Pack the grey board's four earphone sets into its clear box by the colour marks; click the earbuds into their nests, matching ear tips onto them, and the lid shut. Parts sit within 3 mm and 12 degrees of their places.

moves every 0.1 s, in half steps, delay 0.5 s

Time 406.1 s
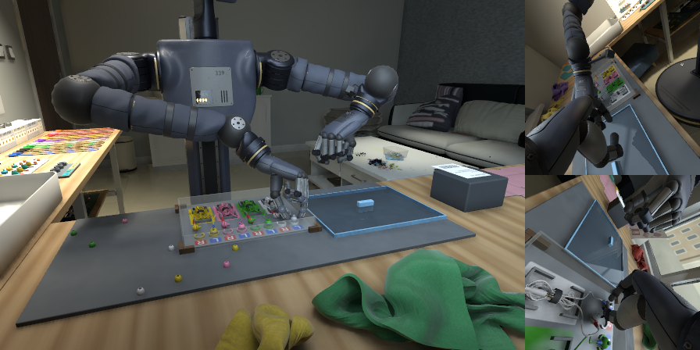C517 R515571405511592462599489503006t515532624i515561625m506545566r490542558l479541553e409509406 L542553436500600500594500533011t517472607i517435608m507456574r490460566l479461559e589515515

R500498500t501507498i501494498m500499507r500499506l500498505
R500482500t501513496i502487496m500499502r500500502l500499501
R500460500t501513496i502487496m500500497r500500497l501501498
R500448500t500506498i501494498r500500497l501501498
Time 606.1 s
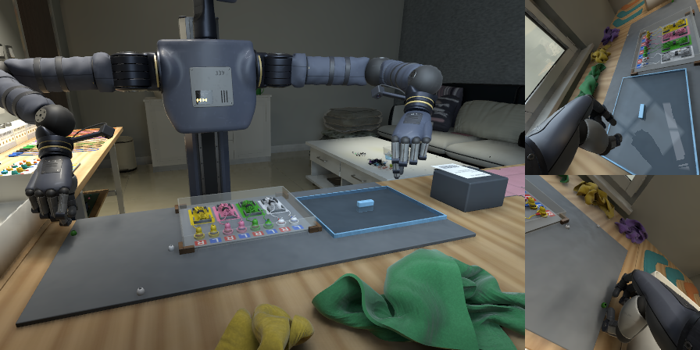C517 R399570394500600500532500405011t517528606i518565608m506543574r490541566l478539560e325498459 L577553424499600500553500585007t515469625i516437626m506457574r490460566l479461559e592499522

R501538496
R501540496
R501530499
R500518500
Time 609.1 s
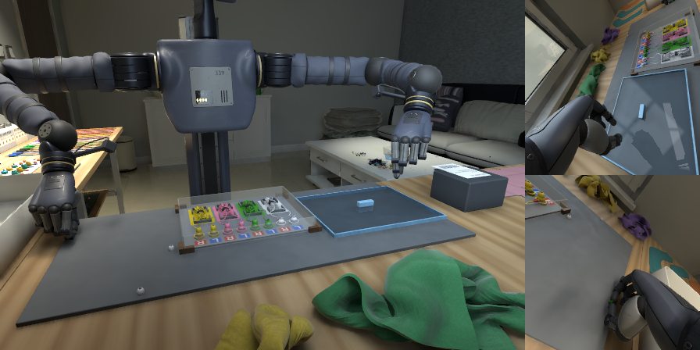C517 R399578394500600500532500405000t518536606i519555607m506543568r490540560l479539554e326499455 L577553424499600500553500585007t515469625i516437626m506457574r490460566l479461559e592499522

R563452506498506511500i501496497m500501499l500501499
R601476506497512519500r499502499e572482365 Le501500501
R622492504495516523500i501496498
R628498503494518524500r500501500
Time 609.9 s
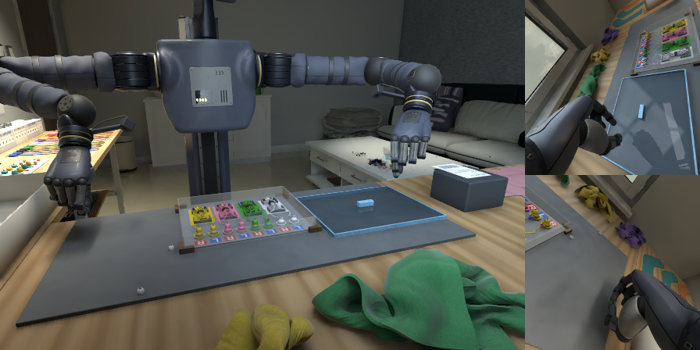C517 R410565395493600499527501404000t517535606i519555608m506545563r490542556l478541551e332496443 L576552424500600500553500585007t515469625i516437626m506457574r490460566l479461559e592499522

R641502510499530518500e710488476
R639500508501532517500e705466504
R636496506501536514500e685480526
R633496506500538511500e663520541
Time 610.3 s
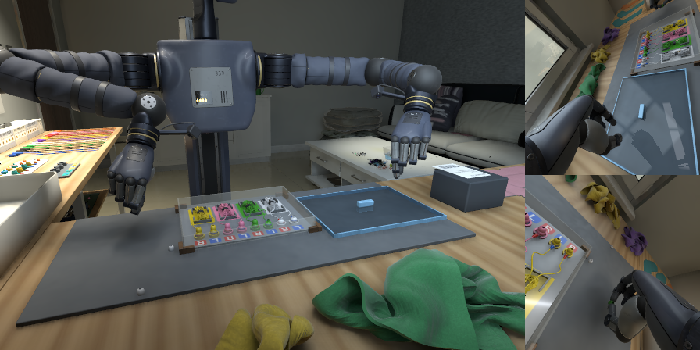C517 R437565396475597498513501401000t518535606i519555608m506545563r490543556l478541551e369494412 L577553424500600500553500585007t515469625i516437626m506457574r490460566l479461559e592499522

R619502506502534507500e634560547 Le500500500
R603504503500530506500e608572554
R585508502500526506500e599560561
R557520503499518504500e576544554
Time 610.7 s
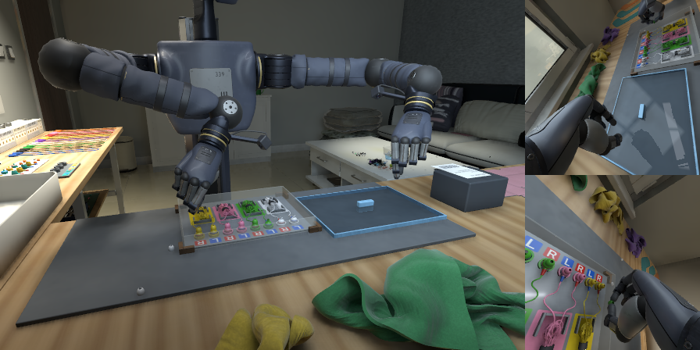C517 R466565398462592505490501401000t518535606i519555608m506545564r490543556l478541552e413492406 L577553424500600500553500585007t515469625i516437626m506457574r490460566l479461559e592499522

R530530500499510501500
R510524495
hold
hold
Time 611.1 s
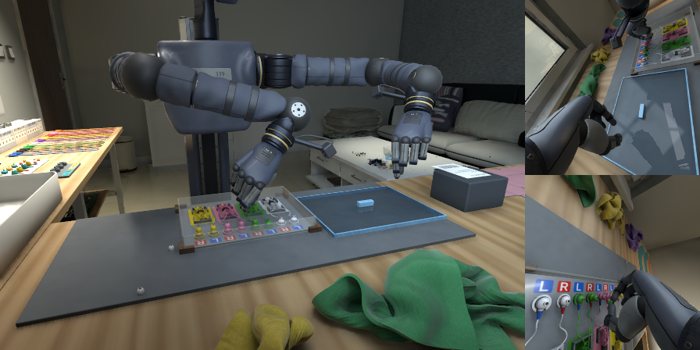C517 R492565399458589517464501407000t518535606i519555608m506545564r490543556l478541552e443501416 L577553424500600500553500585007t515469625i516437626m506457574r490460566l479461559e592499522

Rt500505498m500500501r500500501
hold
hold
hold
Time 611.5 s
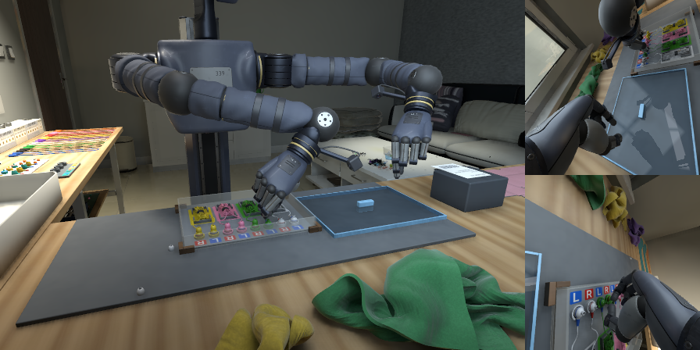C517 R501569400458588521456500410000t518535606i519555608m506545564r490543556l478541552e454508424 L577553424499600500553500585007t515469625i516437626m506457574r490460566l479461559e592499522

hold
hold
R500504500
R499510499e499514501
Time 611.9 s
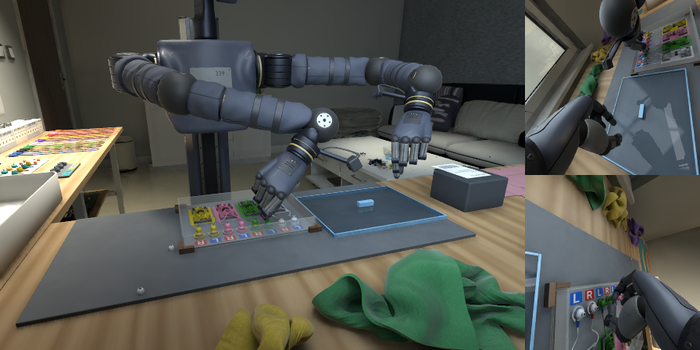C517 R501570400458588521456500410000t517535606i519555608m506545564r490543557l478541552e454508424 L577553424499600500553500585007t515469625i516437626m506457574r490460566l479461559e592499522

R499510499e499518501
R497508500e497514500
R499506501e501510501
R499506501
hold
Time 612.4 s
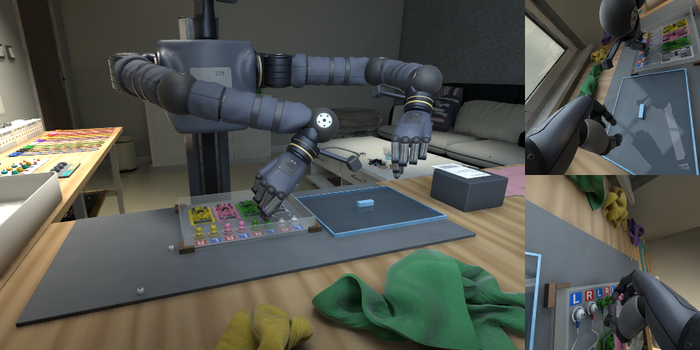C517 R501570400458589521456500410000t517535607i519555608m506545564r490543557l478541552e454508424 L577553424499600500553500585007t515469625i516437626m506457574r490460566l479461559e592499522

R496502502
hold
R493502502
R493502502495500490500e479488481
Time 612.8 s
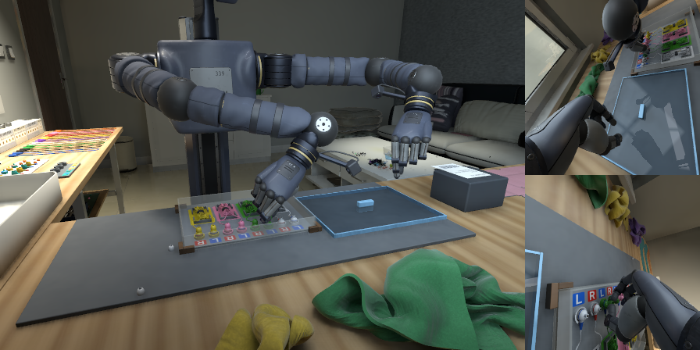C517 R500572400458588521456500410000t517535607i519555608m506545564r490543557l478541552e454511424 L577553424499600500553500585007t515469625i516437626m506457574r490460566l479461559e592499522

R493502502491500481500
R494498500488500475500
R494500500486500474500
R494500500486500471500
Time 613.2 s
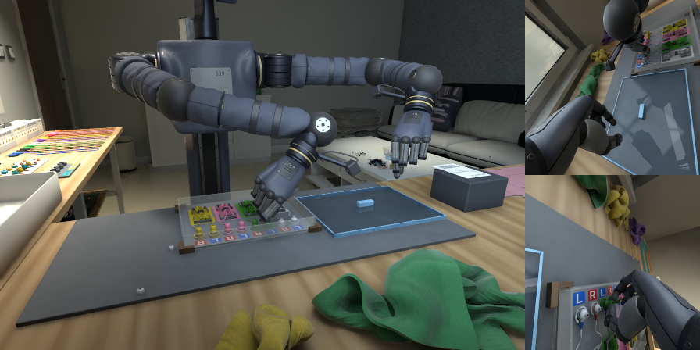C517 R500572400458589520456500410000t517535607i519556608m506545564r490543557l478541552e453511424 L577553424499600500553500585007t515469625i516437626m506457574r490460566l479461559e592499522

R496500502486500471500
R496500502486502471500
R496502502489502474500
R497502500491500481500
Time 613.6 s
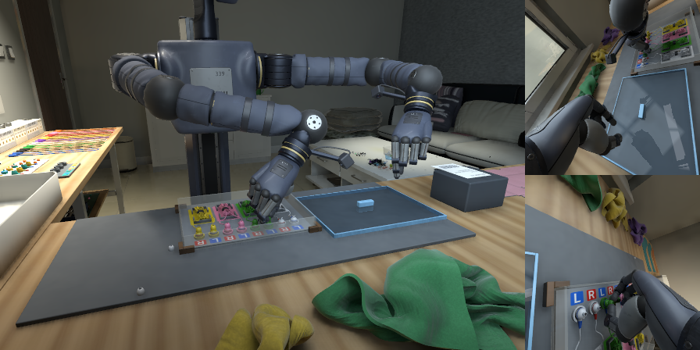C517 R500572400469594515456500410000t517535607i519555608m506545564r490543557l478541552e447510419 L577553424499600500553500585007t515469625i516437626m506457574r490460566l479461559e592499522

R500502500494500489500
R501504499497500494500t500504498
R501504499i501496498m500500501r500499501l501500501
R501504499
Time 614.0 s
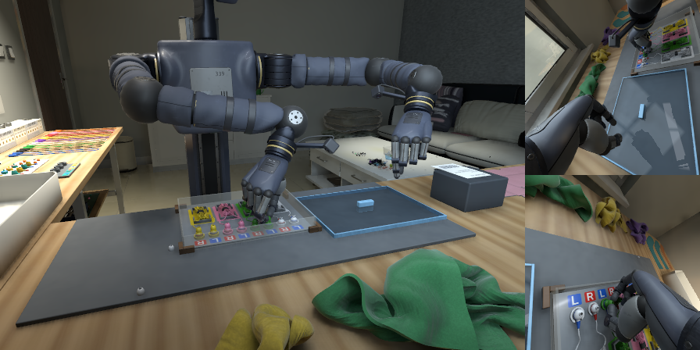C517 R500573400490599505456499410000t517535607i519555608m506545564r490543557l478541552e437511414 L577553424499600500553500585007t515469625i516437626m506457574r490460566l479461559e592499522

R501504499t501505498
R501504499
R503504497m500500499r500500499
hold
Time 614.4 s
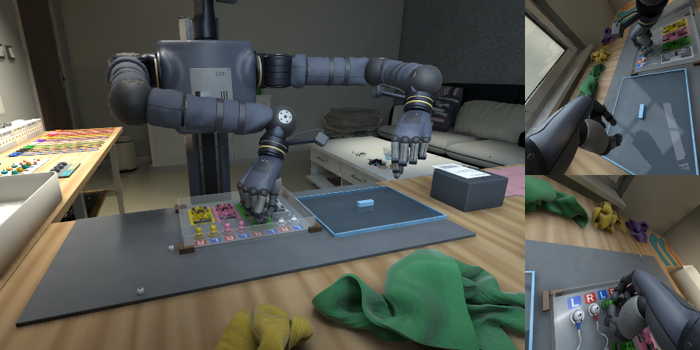C517 R500573400500600500456500410000t517535607i519555608m506545564r490543557l478541552e433512412 L577553424499600500553500585007t515469625i516437626m506457574r490460566l479461559e592499522

Rl500500499
hold
hold
hold
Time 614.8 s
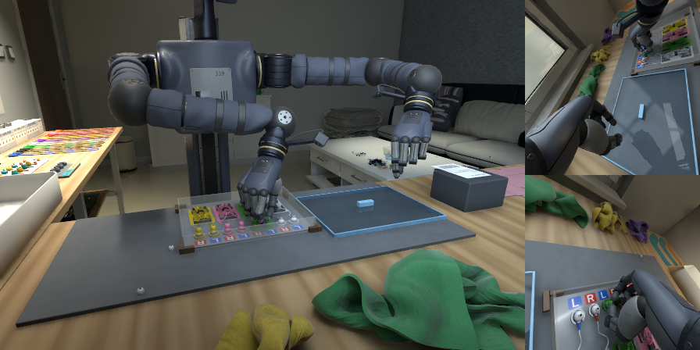C517 R500573400500600500456500410000t517534607i519555608m506545565r490542558l479541553e433512412 L577553424499600500553500585007t515469625i516437626m506457574r490460566l479461559e592499522

R501504499
hold
R500504500
hold
R497504500
hold
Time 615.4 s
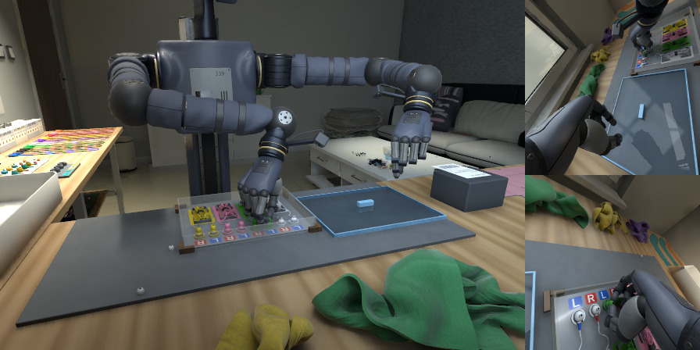C517 R500573400500600500456500410001t516534607i519555608m506545564r490542557l478541552e433512412 L577553424500600500553500585007t515469625i516437626m506457574r490460566l479461559e592499522

R500504500
hold
R503504500
R504504498
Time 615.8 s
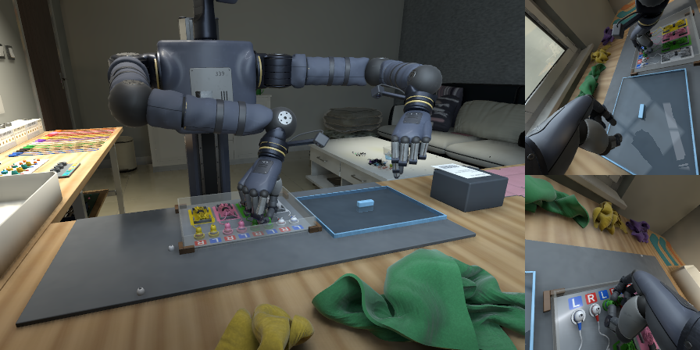C517 R500574400500600500456500410001t517534607i519555608m506545564r490542557l478541552e433512412 L577553424499600500553500585007t515469625i516437626m506457574r490460566l479461559e592499522

hold
hold
hold
hold
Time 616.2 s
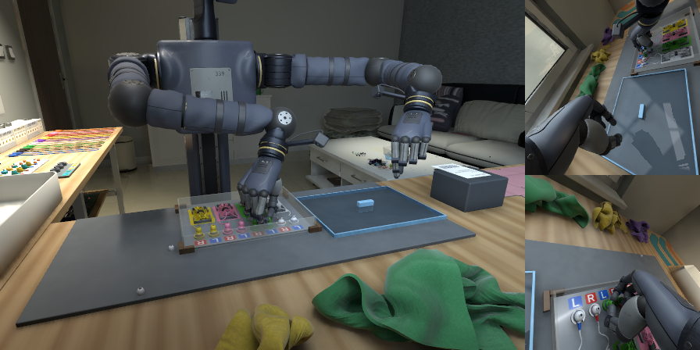C517 R500574400500600500456500410001t517534607i519555608m506545564r490542557l478541552e433512412 L577553424499600500553500585007t515469625i516437626m506457574r490460566l479461559e592499522

hold
R500500500
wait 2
Rt502505498r500501500
R500500500
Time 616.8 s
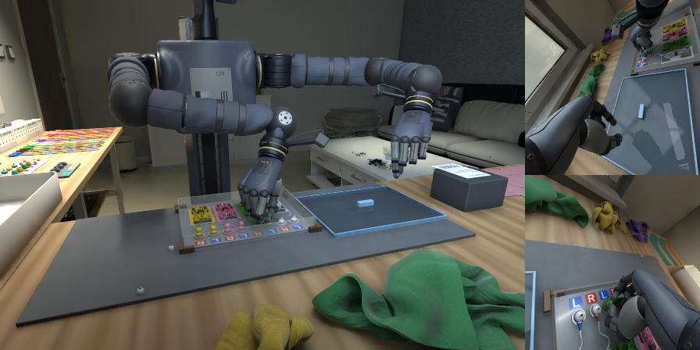C517 R500574400500600500456500410001t516534607i519555608m506545564r490542557l478541552e433512412 L577553424500600500553500585007t515469625i516437626m506457574r490460566l479461559e592499522

hold
hold
hold
Rt501504498i500497498
